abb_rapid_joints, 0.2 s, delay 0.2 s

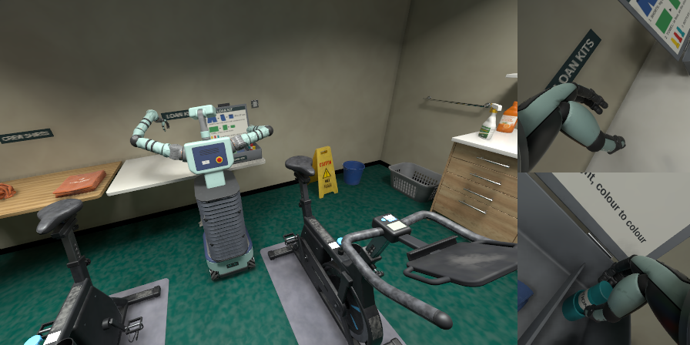R joints 58 92 -50 98 81 -49 52, 596 -435 84, 12 -1 -99, 99 -6 12, 40, tips 13 13 105, 18 65 105, 3 65 105. L joints 100 90 -52 94 126 -83 32, 570 311 353, 16 -8 -98, -89 41 -18, 50, tips 13 -8 104, 18 -71 105, 3 -70 105. Torso joints 160. Base. Camera -1497 46 822, 86 -23 -46, -30 -95 -8
T_ROB_R: MoveAbsJ [57.8,92.0,-50.5,98.4,80.8,-49.2,51.9], vmax, fine, tool0;
T_ROB_R: g_MoveTo 39.6;
T_ROB_R: Set_thumb [12.7,12.9,104.6];
T_ROB_R: Set_index [17.9,64.9,105.5];
T_ROB_R: Set_middle [3.3,65.2,105.1];
T_ROB_L: MoveAbsJ [100.4,90.4,-52.3,93.5,126.0,-83.1,31.9], vmax, fine, tool0;
T_ROB_L: g_MoveTo 50.0;
T_ROB_L: Set_thumb [12.7,-8.1,104.3];
T_ROB_L: Set_index [17.8,-70.8,105.4];
T_ROB_L: Set_middle [3.4,-70.5,105.4];
Set_torso [160.3];
Set_base [0.0,0.0,0.0];

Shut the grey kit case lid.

T_ROB_R: MoveAbsJ [58.4,92.3,-50.3,98.4,81.9,-50.0,51.6], vmax, fine, tool0;
T_ROB_R: g_MoveTo 44.4;
T_ROB_R: Set_thumb [12.7,10.4,104.6];
T_ROB_R: Set_index [17.9,67.7,105.4];
T_ROB_R: Set_middle [3.3,67.8,105.0];
T_ROB_L: MoveAbsJ [100.6,89.6,-52.5,92.7,126.2,-83.0,33.0], vmax, fine, tool0;
T_ROB_L: g_MoveTo 49.7;
T_ROB_L: Set_thumb [12.5,-8.0,104.3];
T_ROB_L: Set_index [17.8,-70.8,105.5];
T_ROB_L: Set_middle [3.4,-70.4,105.4];
Set_base [0.0,-0.1,0.0];
